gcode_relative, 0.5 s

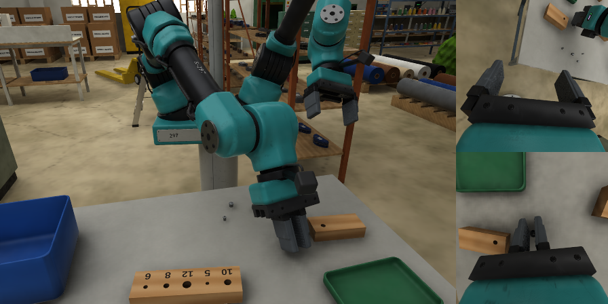R 831 108 24, 50 20 -85, 37 -93 0, 13. L 547 257 136, 69 -5 -73, 22 -94 27, 94. Camera 1216 -15 369, -90 4 -43, 5 100 -1

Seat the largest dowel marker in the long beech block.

T1 G91 G1 X2.7 Y-6.2 Z21.4 A0.0 B0.0 C-0.3 S0.0
